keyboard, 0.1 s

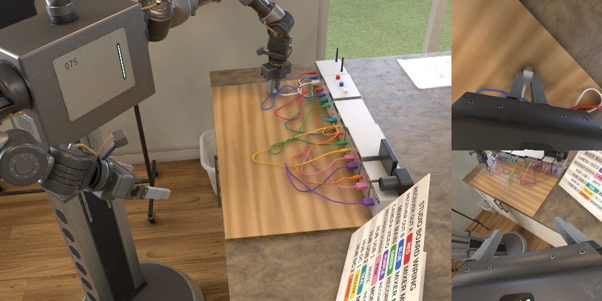R -208 670 764, 51 66 55, 73 0 -68, 110. L 130 997 1651, -10 99 11, 85 2 53, 17. Base. Camera 1028, -4 62 79, 100 6 0

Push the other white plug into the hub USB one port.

L> a10 r13 s1 x6
